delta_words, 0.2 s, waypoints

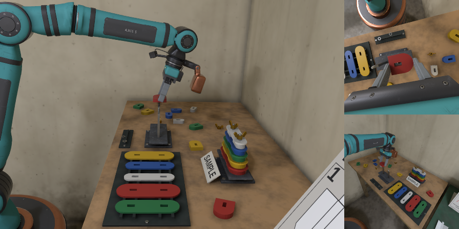R -31 306 1087, -34 94 -2, -5 0 100, 60. Camera 465, 1 33 94, 100 -3 0

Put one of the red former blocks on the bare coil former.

R left 2 down 21 tipaway 0 close 11
